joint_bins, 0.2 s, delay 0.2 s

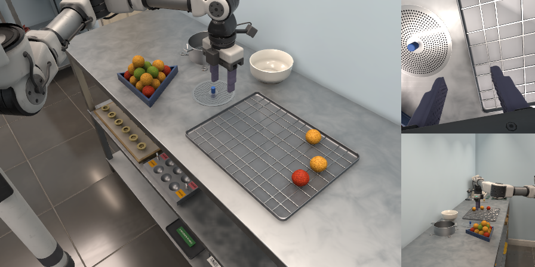R joints -34 95 86 106 84 93 116, 699 -159 952, 0 1 -100, -15 -99 -1, 57. Torso joints 643. Base. Camera 116 -661 1495, 50 52 -69, 68 -73 -6

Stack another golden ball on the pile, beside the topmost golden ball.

154 128 132 105 130 126 125 132 128 128 128 128
